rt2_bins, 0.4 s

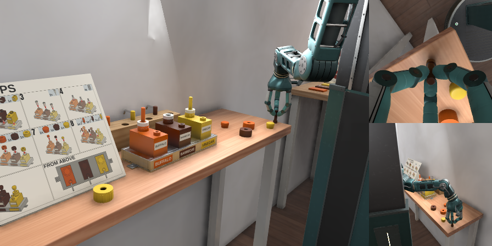R -116 -377 46, 0 0 -100, 65 76 0, 6, tips 0 -11 151, 11 6 151, -9 5 151. Base. Camera 854 586 397, -47 -83 -30, -87 48 4

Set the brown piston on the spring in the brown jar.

0 141 130 150 128 130 126 255 128 128 128 128 128 128 128 128 128 128 128 128
